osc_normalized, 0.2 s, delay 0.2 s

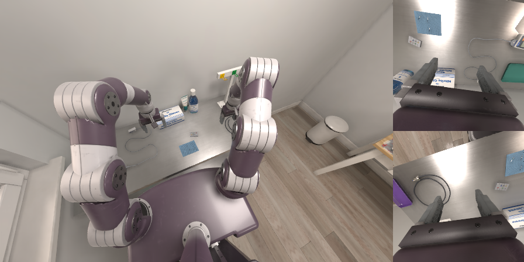R 411 -376 197, 0 0 -100, 0 100 0, 77. L 463 56 253, 0 0 -100, 0 100 0, 94. Camera 8 -25 861, 50 -18 -85, -33 -94 0

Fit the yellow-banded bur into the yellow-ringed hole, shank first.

[0.086, 0.187, -0.096, -0.018, -0.157, -0.052, 0.10, 0.000, 0.000, 0.000, 0.000, 0.000, 0.000, -1.00]
